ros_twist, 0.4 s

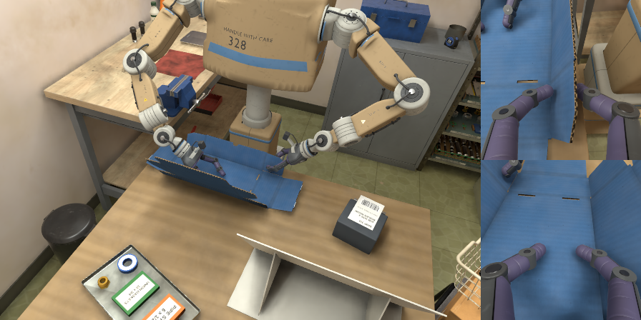R 384 -7 16, -3 83 -56, 100 4 0, 36, tips 0 -27 146, 0 26 147. L 260 144 34, -1 -72 -70, -100 1 0, 23, tips 0 23 145, 0 -17 145. Base. Camera 1158 335 887, -69 -24 -68, -36 93 4

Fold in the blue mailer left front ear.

right_twist: {linear: {x: 0.000, y: 0.000, z: 0.000}, angular: {x: 0.00, y: 0.00, z: 0.00}}
right_gripper: {position: 0.036}
right_thumb: {thumb_x: 0.000, thumb_y: 0.000, thumb_z: 0.000}
right_index: {index_x: 0.000, index_y: -0.003, index_z: -0.002}
left_twist: {linear: {x: 0.005, y: 0.063, z: -0.019}, angular: {x: 0.15, y: 0.00, z: 0.00}}
left_gripper: {position: 0.020}
left_thumb: {thumb_x: 0.000, thumb_y: -0.006, thumb_z: -0.001}
left_index: {index_x: 0.000, index_y: 0.003, index_z: -0.001}
cmd_vel: {linear: {x: 0.000, y: 0.000}, angular: {z: 0.000}}
